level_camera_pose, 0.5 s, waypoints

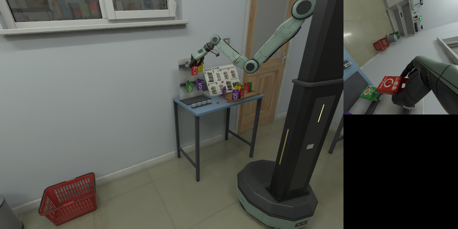R 178 264 1521, -26 79 56, -91 0 -42, 34, tips 19 21 149, 19 92 150, 8 54 76, -13 51 67. Base. Camera 622, -3 43 90, 100 8 0
R545566630474579556409500458034t500500500i500500500m500500500r500500500 B500500500

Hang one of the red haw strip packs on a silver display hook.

R540566639474580555410500457018t500511499i501489499
